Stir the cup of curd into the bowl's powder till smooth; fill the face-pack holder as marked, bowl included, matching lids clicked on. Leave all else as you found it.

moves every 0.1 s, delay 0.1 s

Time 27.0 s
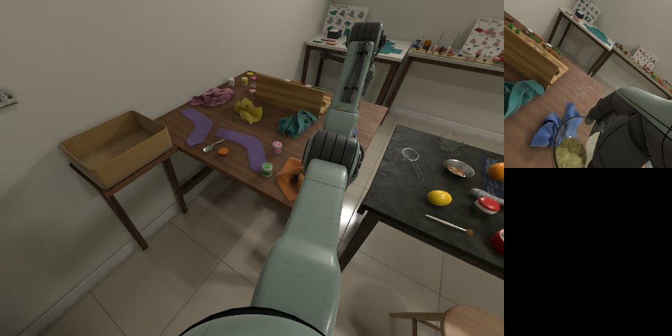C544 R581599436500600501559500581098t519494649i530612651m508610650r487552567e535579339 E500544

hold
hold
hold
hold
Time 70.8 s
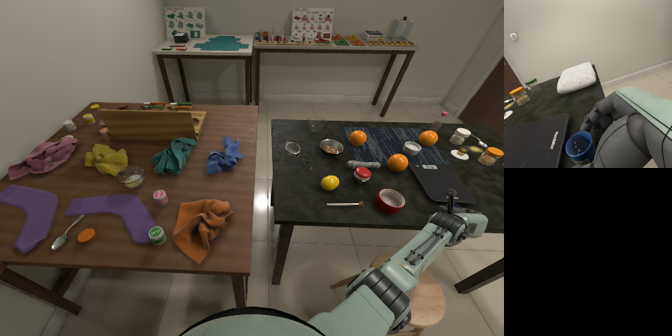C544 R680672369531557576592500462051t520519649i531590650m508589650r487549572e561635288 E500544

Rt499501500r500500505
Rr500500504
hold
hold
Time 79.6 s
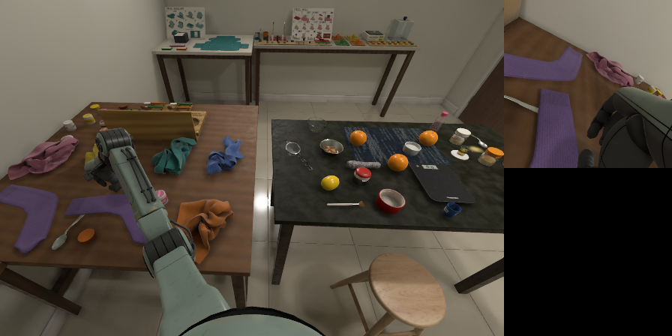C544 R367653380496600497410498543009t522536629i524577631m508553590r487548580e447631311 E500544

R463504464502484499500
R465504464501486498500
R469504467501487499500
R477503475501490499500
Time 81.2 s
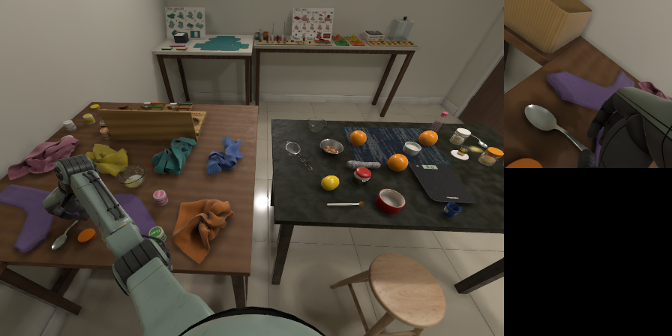C544 R345668359501600499401501512009t522536629i524577631m508553590r487548580e435629302 E500544

R500507500
hold
hold
Rt500503500i500497501
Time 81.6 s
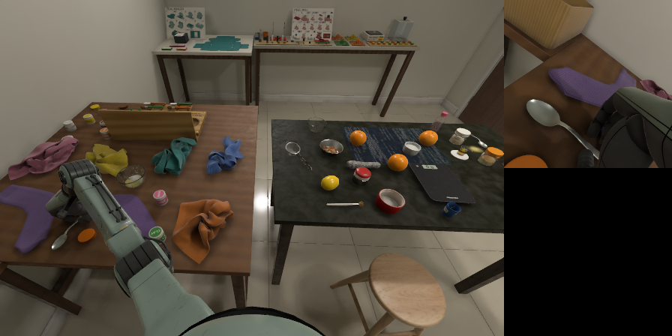C544 R345671359500600500401500513009t522536629i524576630m508553590r487548580e436630302 E500544

Rt500504500i500496501
Ri500496501
Rt500503500i501495500
Ri501495500
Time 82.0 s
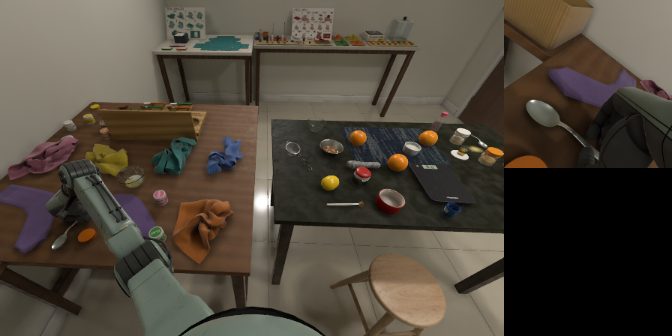C544 R345671359500600500401500513004t522540629i524572630m508553589r487548580e436630302 E500544

Rt500502500
Rt500503500i500496501
Rt500504500i500496501
Rt500504500i500496501
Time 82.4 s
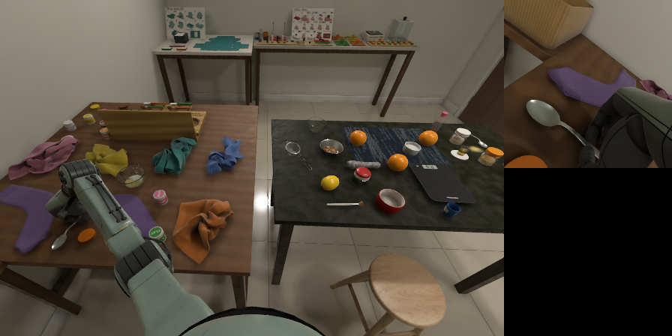C544 R345671359500600500401500513000t522542629i525567630m508553589r487548580e436630302 E500544

Rt500501499i500499499r500500499
Rt500503498i500498498m500500497r500500497
Rt501505497i501496497m500500496r500500496
R501500498r500500496
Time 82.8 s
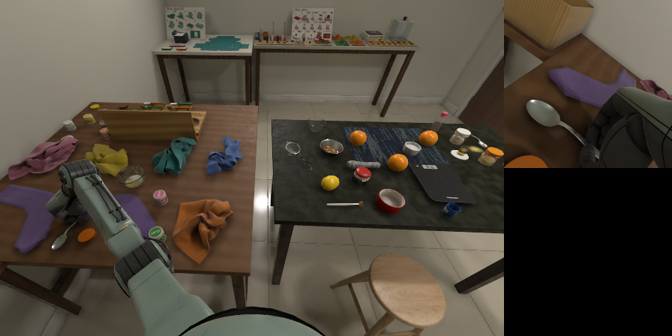C544 R345671359500600500401500513000t522543629i525567630m508553588r487548578e436630302 E500544

R500498494t501505497i501495498m500500496r500500496
R499497489m500500496r500500497
R498497485t500502500i500498500r500500497
R498491487m500500496r500501497
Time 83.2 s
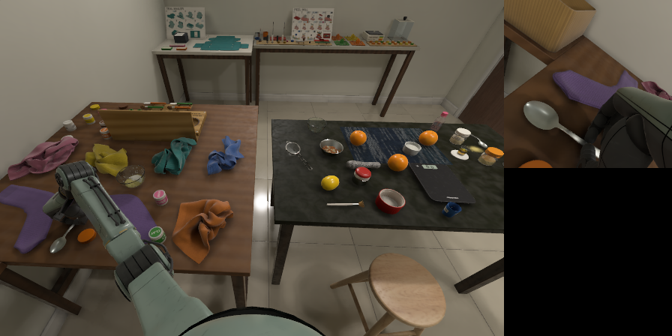C544 R345670355500600500401500512000t523544628i525565629m508553583r487548573e436632300 E500544

R499481491
R501475497501500500500t500504498i500498499m500500499r500502499
R503473503503501500500
R506473511507502499500r500500501
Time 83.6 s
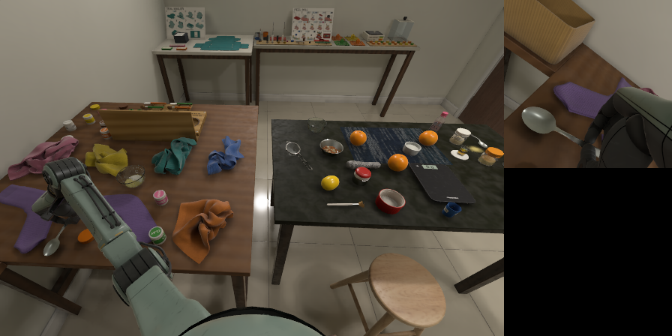C544 R344661353500600501401500513000t522545629i525564630m508553580r487550571e435633298 E500544

R510473521511504497500r500500501
R513474527514505496500i500498500
R515475530516505496500
R517478531517505496500
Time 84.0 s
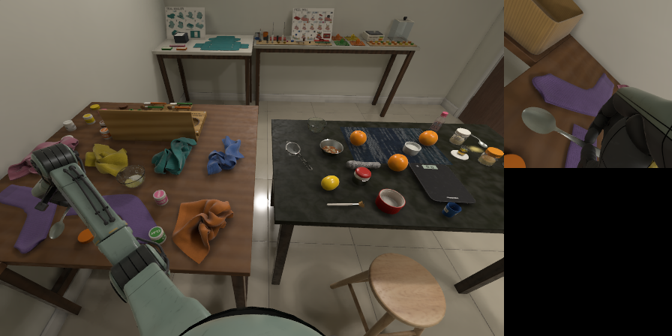C544 R349650363505598519402501519000t522545628i525564630m508553580r487550572e434631299 E500544

R518481532517506496500
R518485532517506495500
R519487531517505494500
R519489531517505494500
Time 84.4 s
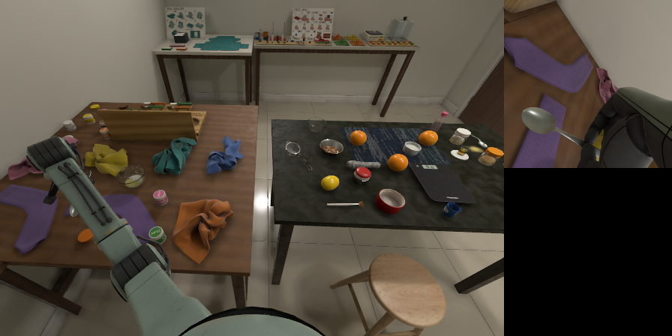C544 R358641378514589543404501528000t522545629i525564630m508553580r487550572e434631300 E500544

R520491532517506494500
R521491532517506494500
R521490531517505494500
R521489531517505494500
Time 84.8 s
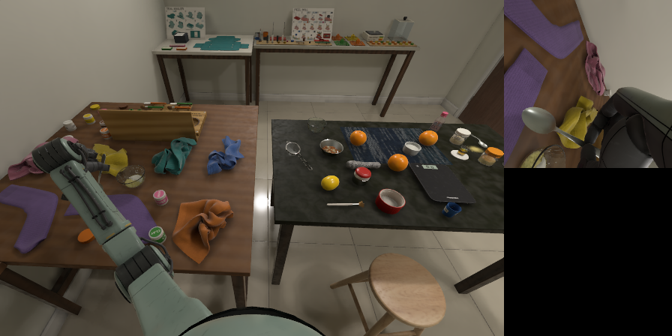C544 R367636393525575562407502536000t522545629i525564630m508553580r487550572e436632300 E500544

R522489531517506494500
R521489530517506493500
R521489528516505493500
R518490523513504494500
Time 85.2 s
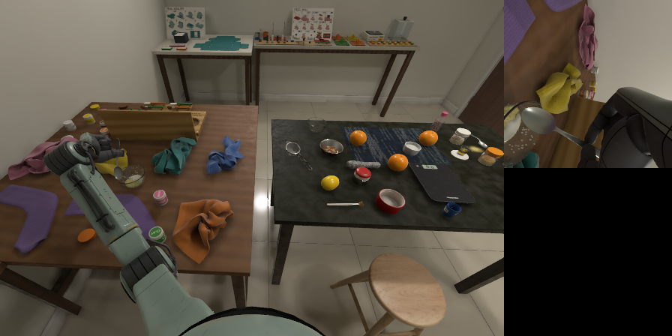C544 R377630408538554575410501545000t522545629i525564630m508553580r487550572e438634300 E500544

R513493516509503496500
R507496509505501498500
R502499503502500499500
hold
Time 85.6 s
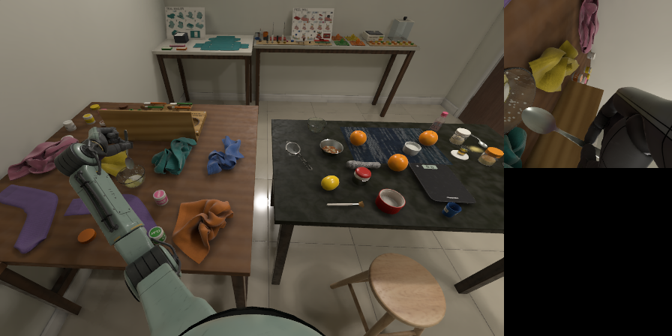C544 R383627414543543579412500548000t522545629i525564630m508553580r487550572e440635301 E500544

R500500500
hold
R500503499
R499510498501501501500
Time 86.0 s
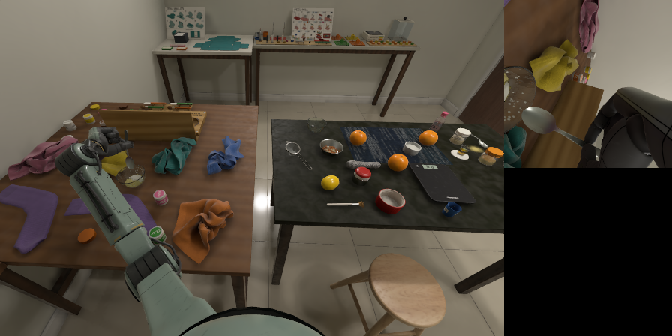C544 R383627414543543579412500548000t522545629i525564630m508553580r487550572e440635301 E500544

R499517497501501503500
R499522496501501503500
R500522496
R502520496500500501500
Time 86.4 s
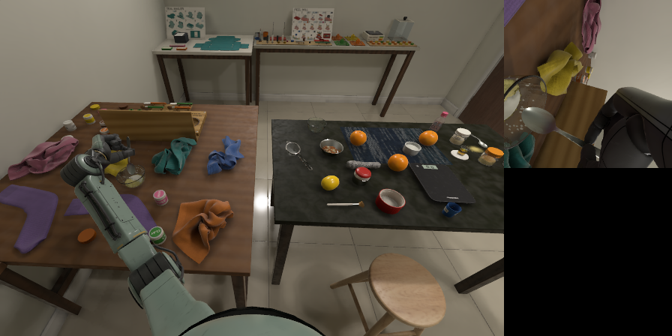C544 R382635413543543579413496549000t522545629i525564630m508553580r487550572e441638298 E500544

R503516497
R502513497
R502510496
R503506494
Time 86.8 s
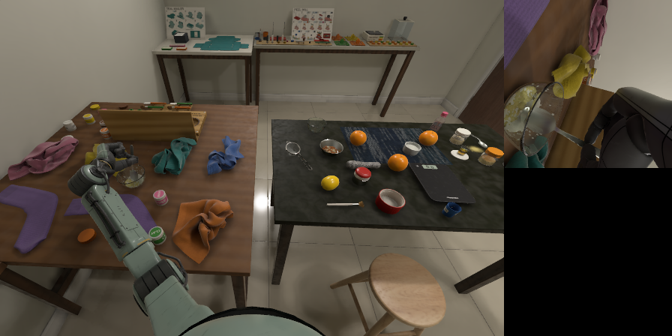C544 R383642411542544579413496549000t522545629i525564630m508553580r487550572e443642296 E500544

R506503498
R508502507
R504500514t502504498
R497500516
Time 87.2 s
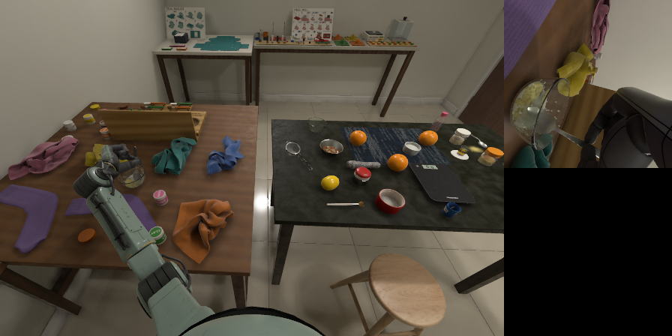C544 R386643412542544579413496549000t522545629i525564630m508553580r487550572e445644295 E500544

R490500512t501504498
R485499505
R485500496
R488499489
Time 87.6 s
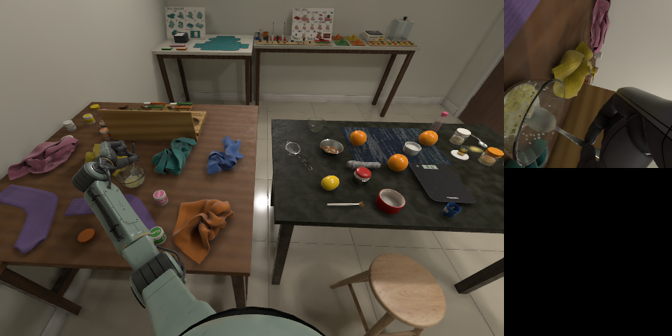C544 R381643416543544579413496549000t522545629i525564630m508553580r487550572e442639299 E500544

R495500485
R504500484
R509500484
R512499484
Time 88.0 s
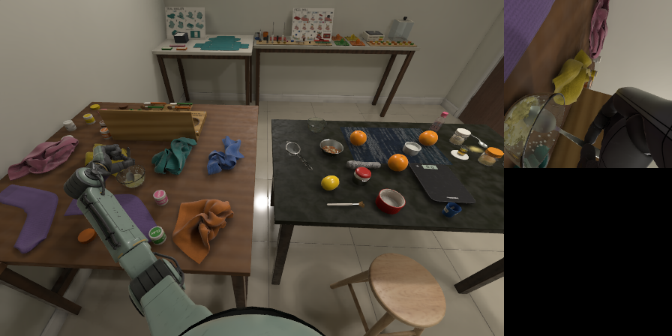C544 R380643410542544579413496549000t522545629i525564630m508553580r487550572e442641295 E500544

R514499490
R515500501
R514500511
R510500516
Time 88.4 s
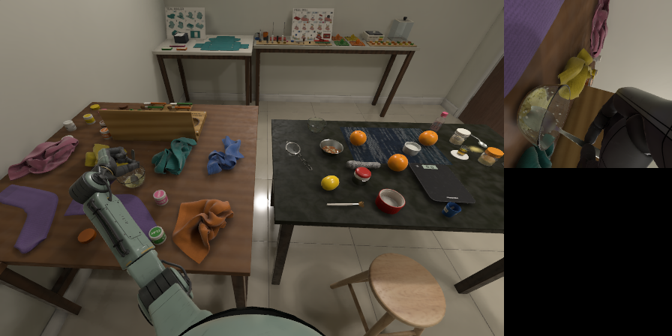C544 R386643407542544580413496549000t522545629i525564630m508553580r487550572e446646292 E500544

R505499517
R500500516
R496500516
R493499515
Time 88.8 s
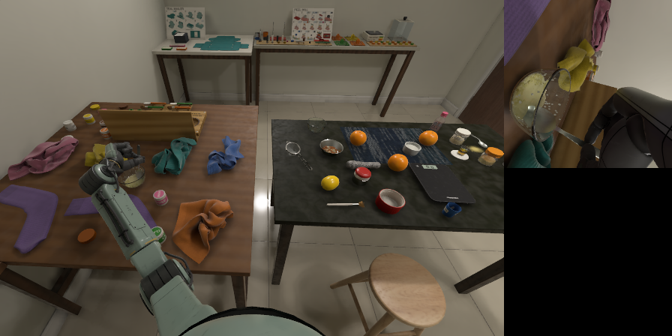C544 R387643415543544579413496549000t522545629i525564630m508553580r487550572e446643296 E500544

R489499512
R484500508
R482500502
R482500496
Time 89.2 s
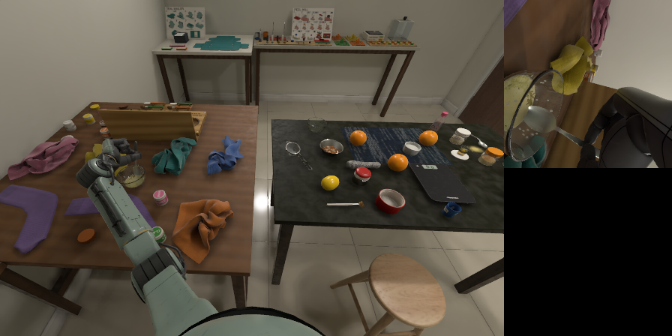C544 R382643420543544579413496549000t522545629i525564630m508553580r487550572e442637300 E500544

R485499490
R489499485
R494499482
R499500481
